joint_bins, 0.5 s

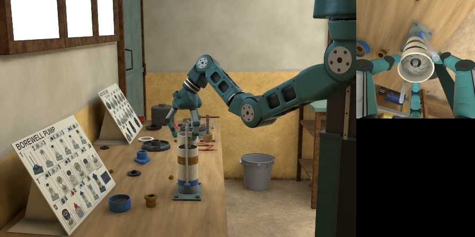R joints 110 55 68 30 -95 140, -68 -566 212, 0 0 -100, -51 86 0, 66, tips 0 -41 150, 36 21 151, -36 21 150. Torso joints 638. Base. Camera 1146 252 565, -80 -56 -20, -57 82 -2

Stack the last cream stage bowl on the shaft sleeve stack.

128 125 127 128 132 126 89 128 128 128 128 128 128 128 128 128 128 128 128 128
